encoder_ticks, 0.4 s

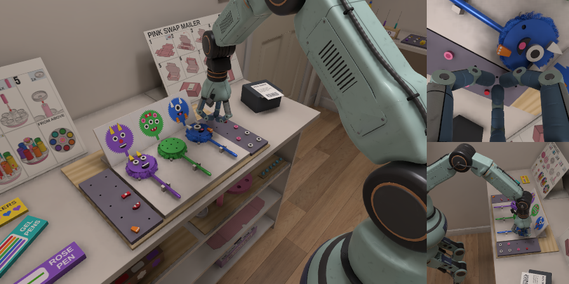R joints 26 43 82 5 48 -23, 506 -257 74, 0 0 -100, 99 -11 0, 8, tips 0 -13 132, 10 5 130, -10 5 130. Torso joints 272. Base. Camera 60 393 606, 44 -65 -62, -80 -59 4
2345,2535,2980,2103,2600,1789,8,0,-13,132,10,5,130,-10,5,130,272,0,0,2048

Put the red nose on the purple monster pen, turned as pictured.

2408,2626,2844,2110,2652,1687,25,0,-21,133,18,10,132,-17,11,132,272,0,0,2048
